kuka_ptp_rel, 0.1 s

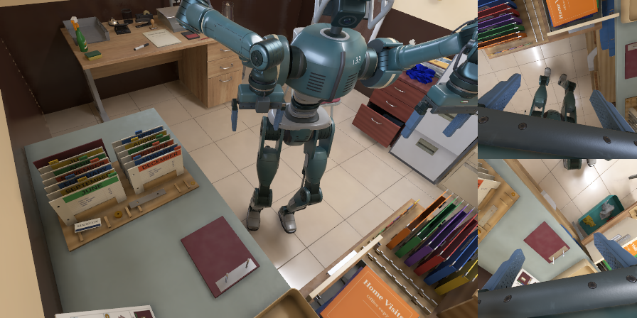R joints -13 123 30 113 -55 89 -145, 361 -323 411, 0 0 -100, 0 100 0, 110. L joints 132 15 -112 68 -49 98 -133, 492 86 489, 0 0 -100, 0 -100 0, 110. Torso joints 468. Base. Camera 930 -481 889, -67 14 -73, 13 99 8

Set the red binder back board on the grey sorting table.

R: PTP_REL {A1 0.01, A2 -0.15, A3 -0.09, A4 -0.07, A5 -0.10, A6 0.04, A7 -0.14}
L: PTP_REL {A1 -0.04, A2 -0.21, A3 0.01, A4 -0.19, A5 0.01, A6 0.05, A7 0.01}
SET_base({forward 1.7, left -1.1, turn_left 0.73})
